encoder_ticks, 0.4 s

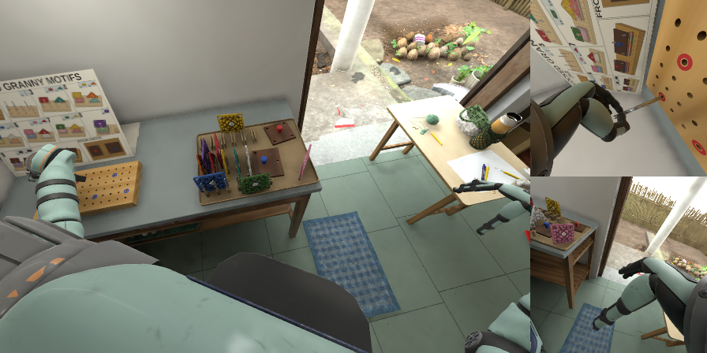R joints 19 22 32 108 110 -138 42, 421 -337 175, -15 40 -91, 94 34 0, 81, tips 13 -10 103, 18 89 104, 3 90 105. L joints -3 37 46 74 -10 -66 18, 162 834 105, -63 58 -51, -65 -76 -7, 0, tips 15 -31 90, 16 -44 92, 5 -37 57. Torso joints 284. Base. Head 20 54. Camera 102 26 617, 48 20 -85, 34 -94 -3
2269,2300,2410,3278,3300,483,2527,81,13,-10,103,18,89,104,3,90,105,2011,2474,2570,2887,1933,1299,2247,0,15,-31,90,16,-44,92,5,-37,57,284,0,0,2048,2274,2662

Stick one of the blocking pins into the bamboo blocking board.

2269,2300,2410,3278,3300,483,2527,81,13,-10,103,18,89,104,3,90,105,2015,2480,2564,2856,1919,1323,2259,1,15,-34,89,16,-42,91,5,-37,57,284,0,0,2048,2274,2662
